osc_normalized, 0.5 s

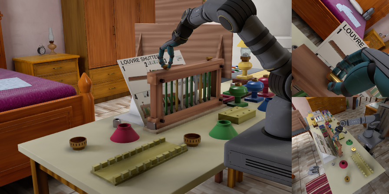R 570 -55 262, 6 1 -100, 100 -8 6, 17, tips 13 24 105, 20 53 106, 5 53 105. Base. Camera -262 1008 479, 64 -72 -25, -75 -66 -3

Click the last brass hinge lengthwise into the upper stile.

[0.003, 0.003, 0.068, -0.023, -0.055, 0.041, 0.53, -0.001, 0.020, -0.003, 0.000, -0.013, -0.003, 0.000, -0.009, 0.000, 0.000, 0.000, 0.000]
